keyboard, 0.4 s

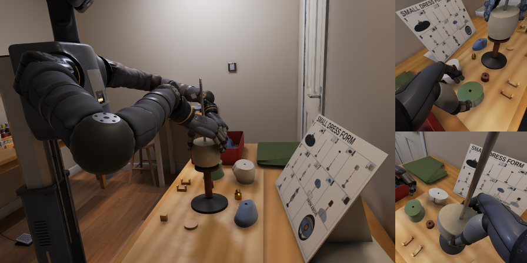R 3 255 805, -5 90 43, 100 2 8, 82, tips 15 1 126, 21 98 127, 3 98 126, -12 95 122, -28 96 106. L 34 329 1054, -30 90 -32, -72 0 69, 50, tips 15 -14 124, 23 -79 125, 6 -79 125, -10 -40 66, -21 -39 60. Base. Camera 1270, -2 25 97, 100 8 0

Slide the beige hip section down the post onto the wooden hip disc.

R> a1 f21 w1 x15 L> x1
